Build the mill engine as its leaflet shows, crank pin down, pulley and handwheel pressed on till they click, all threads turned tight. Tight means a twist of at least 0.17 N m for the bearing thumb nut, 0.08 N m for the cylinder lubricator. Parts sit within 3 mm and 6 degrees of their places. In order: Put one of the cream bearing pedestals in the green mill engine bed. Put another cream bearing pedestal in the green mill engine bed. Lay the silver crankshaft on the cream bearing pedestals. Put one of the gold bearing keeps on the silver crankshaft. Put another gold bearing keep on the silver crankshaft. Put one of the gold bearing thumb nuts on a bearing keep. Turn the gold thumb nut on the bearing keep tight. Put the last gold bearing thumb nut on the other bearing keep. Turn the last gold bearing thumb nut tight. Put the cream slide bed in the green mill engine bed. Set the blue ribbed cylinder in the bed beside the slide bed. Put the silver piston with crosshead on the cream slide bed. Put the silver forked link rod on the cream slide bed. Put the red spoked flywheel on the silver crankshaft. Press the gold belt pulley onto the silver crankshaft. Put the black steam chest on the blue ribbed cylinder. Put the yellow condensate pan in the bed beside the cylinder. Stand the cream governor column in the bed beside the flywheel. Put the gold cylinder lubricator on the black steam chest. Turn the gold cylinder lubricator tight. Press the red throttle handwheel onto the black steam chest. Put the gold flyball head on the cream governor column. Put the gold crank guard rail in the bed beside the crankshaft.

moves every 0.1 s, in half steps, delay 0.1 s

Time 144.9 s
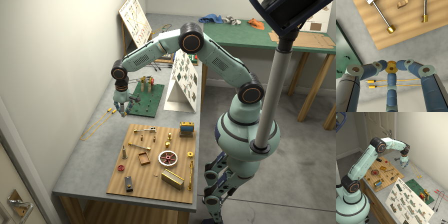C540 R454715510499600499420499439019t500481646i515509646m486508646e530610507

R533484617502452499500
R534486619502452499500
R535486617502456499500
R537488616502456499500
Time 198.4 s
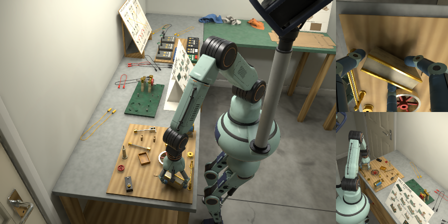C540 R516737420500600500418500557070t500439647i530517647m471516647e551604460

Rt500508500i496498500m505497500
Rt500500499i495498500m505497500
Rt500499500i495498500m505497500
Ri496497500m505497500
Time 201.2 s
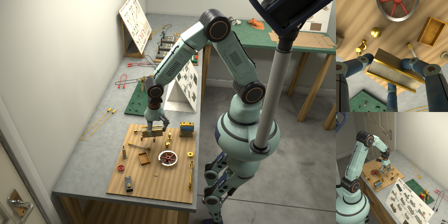C540 R491720482500600499402500480047t500455646i522514646m480512646e549593493

R457500621502444501500
R460502622502444501500i479494491
R462504624502444499500m522496490
R465506625502446501500t500506499
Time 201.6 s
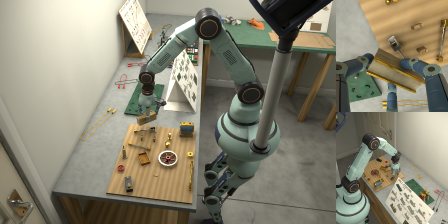C540 R482721508500600499419500442048t500454646i522514646m480512646e545596504

R469508626502448501500i478495490
R475508625502450501500
R480508627502452501500
R488510627502454501500
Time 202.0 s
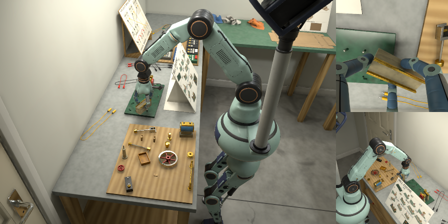C540 R476723539500600499451499413048t500455646i522514646m480513646e539603520

R501512622502460501500t500505499
R514512614502466499500
R525510595502474499500i478495490
R533510576502480501500
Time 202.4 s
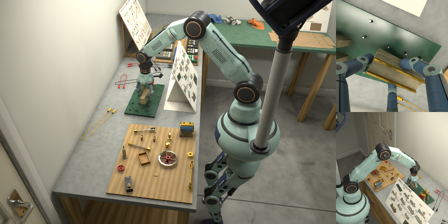C540 R477725561501600499473499404048t500454646i522514646m480512646e538608530

R533508553502486501500
R529504532502490499500
R518500514
hold
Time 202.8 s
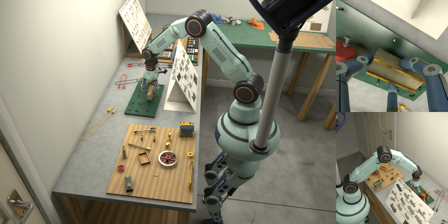C540 R484727572500600500483500401048t500454646i522514646m480512646e540608536

hold
R498498501
hold
R501502502496500501500
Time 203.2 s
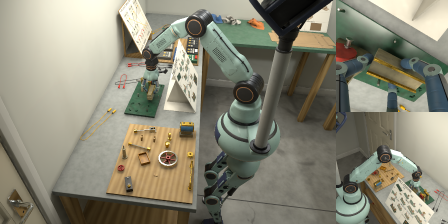C540 R484727572500600500483500401048t500454646i522514646m480513646e540608536

R502506501494498502500
R502508501494498502500
R501506502495498503500
R501502502
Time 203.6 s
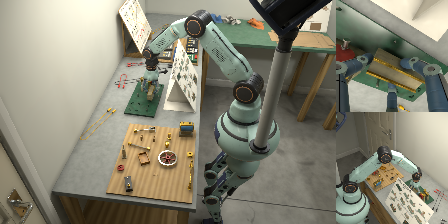C540 R484729572499600497484497401048t500454646i522514646m480513646e540609538

hold
R500502500
R500508500
R500510500
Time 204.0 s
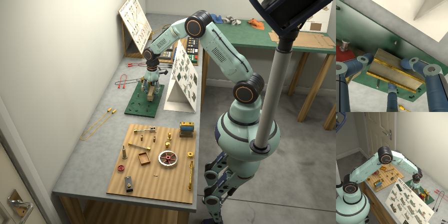C540 R484730572498600496485496401048t500454646i522514646m480513646e540610539

R500508500
R502508499
R502510499
R500512500
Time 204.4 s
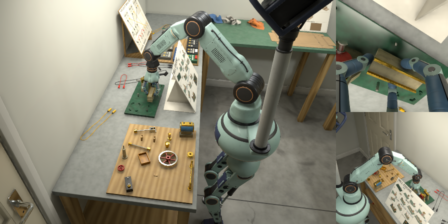C540 R484732572498600496485496401048t500455646i522514646m480513646e539611539

R498508501i477495490
R500508500i478495490
R500508500
hold
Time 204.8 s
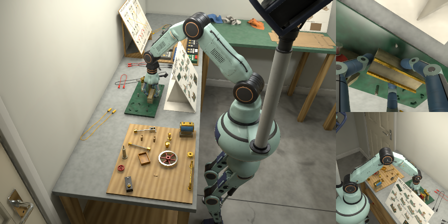C540 R484735572498600496485496401048t500455646i522514646m480513646e538613540

hold
Rt500488500i500502499m500502499
Rt500486500i505503500m496502499
Rt500486499i505503499m496502499
Rt500489499i505503499m496503499
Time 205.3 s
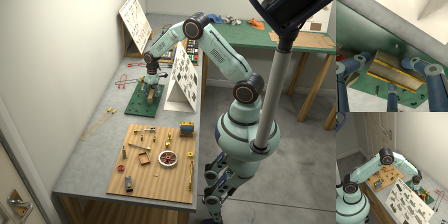C540 R484735572498600496485496401060t500444646i525516646m477514646e538613540

R500502500t500492499i503501500m495503500
Rt500497501i500500501m497502501
Rt500502502m499500501
Rt500508503
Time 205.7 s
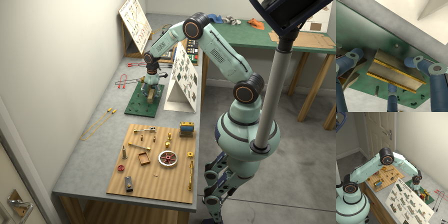C540 R484735572498600496485496401071t500435645i528518646m473517646e538613540

Rt500511502
Rt500507500
Rt500501499
Rt500496499i500499500
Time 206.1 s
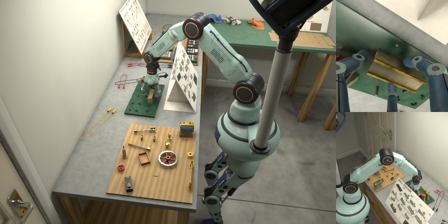C540 R484735572498600496485496401063t500445648i527517646m473516646e538613540

R500498500m499500500
R500486500
R500470500
R500456500t500499500
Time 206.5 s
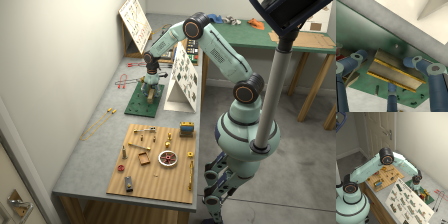C540 R484734572498600496485496401066t500442647i527517646m473516646e538612540

R502448499
R502450499
R500456500
R498474501t500499500
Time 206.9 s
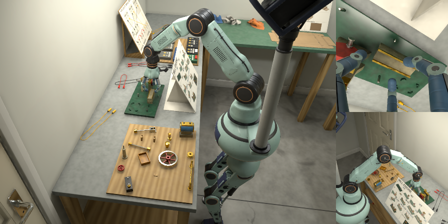C540 R484724572498600496485496401066t500441647i527516646m472516646e542607537

R500492500
hold
hold
R490484492499504498500t500515500i509504500m492504500
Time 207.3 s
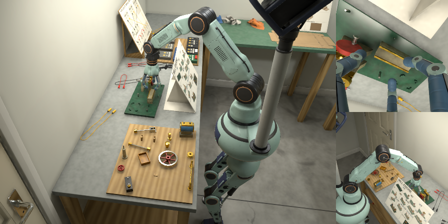C540 R484720572498600496485496401067t500440647i527516646m472516646e543605536

R481466484499508498500
R475450476500512500500t500512500
R470438464500518500500t500499500i500500499m500500499
R470426448499526498500t500501499i493496498m507496498
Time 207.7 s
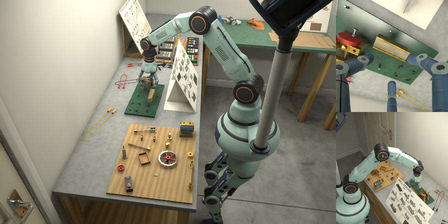C540 R480712568499600496477496403068t500455647i535520646m465520646e544604534

R473418430499532498500t500503499i498499500m501499500
R492426413499538498500t500509499i494497499m505497499
R510438398499542498500t500503500i505503501m495503501
R532462392499544498500i505503501
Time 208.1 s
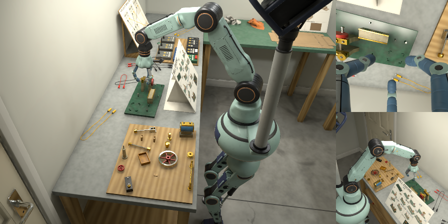C540 R476696552499600497453497412058t500459646i530517645m470517645e548597524

R548482390499548498500t500499501
R559502393499548498500
R568518397499546498500
R572528404499546498500
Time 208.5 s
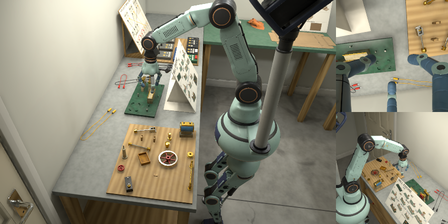C540 R489693525499600499422498437067t500459647i536520647m465520646e563585510

R573536408498544499500
R571544415498538499500
R566548422499534498500
R555546436499526498500
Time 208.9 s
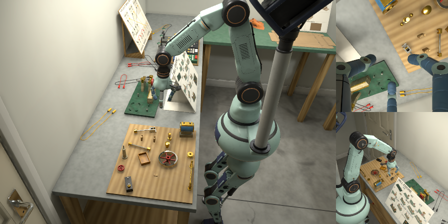C540 R503701509499600499408499460067t500459647i536521647m464520646e569582506

R543542449498518499500
R530536463498512499500
R518528475498508499500
R509516485
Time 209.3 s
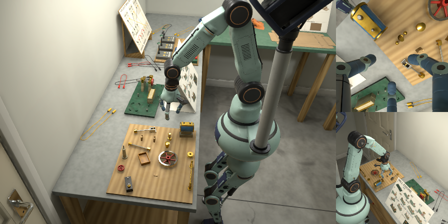C540 R511710498500600499404499473067t500459647i536521647m464520646e570582502

hold
R500500500500500500500
hold
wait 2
B496495500
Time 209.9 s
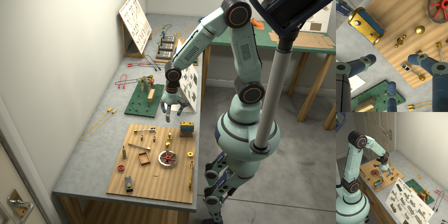C540 R512711497500600499404500474067t500459647i536521647m464520646e569582502

B490487500
B484479500
B479474500
B477471500
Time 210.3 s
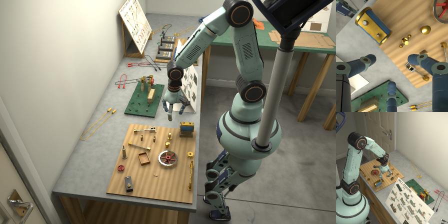C540 R516711501500600499404500474067t500459647i536521647m464520646e573582506

B477472500
B481476500
B486483500
B493491500
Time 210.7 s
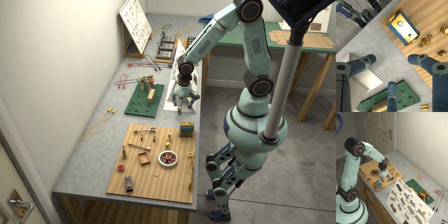C540 R528711513500600499404499474067t500459647i536521647m464520646e585582517

hold
hold
hold
hold
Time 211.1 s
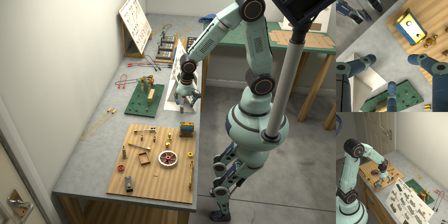C540 R529711515500600499404500474067t500459647i536521647m464520646e587582519

hold
hold
hold
R506502484500504500500
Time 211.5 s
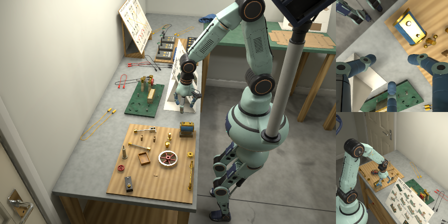C540 R529711515500600499404500474067t500459647i536521647m464520646e586582519

R512506468500510500500
R518510452500518500500
R522514442500526500500
R522518442500528500500
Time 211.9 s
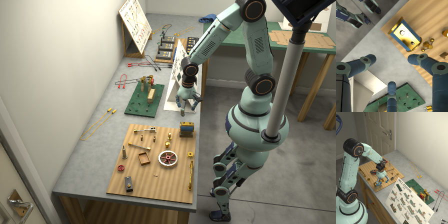C540 R532712508500600499402500481067t500459647i536521647m464520646e587582517

R519520447499524498500
R513524462499518498500
R508524475500512500500
R505514488
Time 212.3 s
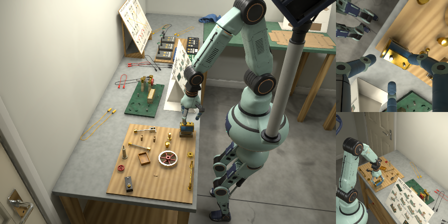C540 R536717497500600501400500499067t500459647i536521647m464520646e584583513

hold
hold
hold
R496516499
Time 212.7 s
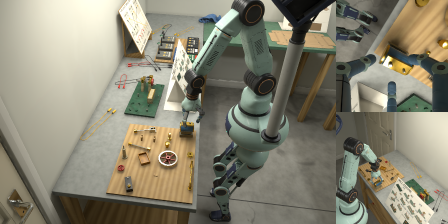C540 R537718496500600500400500501067t500459647i536521647m464520646e583584512

R495530497498498501500
R496540499
R498542501
R500536500
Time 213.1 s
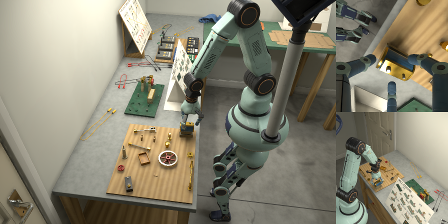C540 R536725496500600500400500501067t500459647i536521647m464520646e576588510

R500526500
R500516500
hold
hold
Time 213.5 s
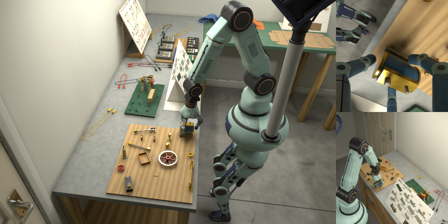C540 R536730496500600500400500501067t500459647i536521647m464520646e573589509

hold
Rt500505500i496498500m504498500
hold
Rt500506500i496498500m504498500
Rt500506500i496498500m504498500
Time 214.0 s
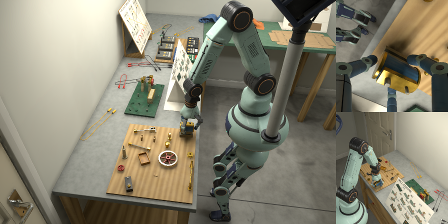C540 R536730496500600500400500501059t500463647i533519647m467519646e573589509

Rt500506500i496497500m504498500
Rt500500499i496497500m504498500
Ri499500500m504498500
Ri500501500m504498501
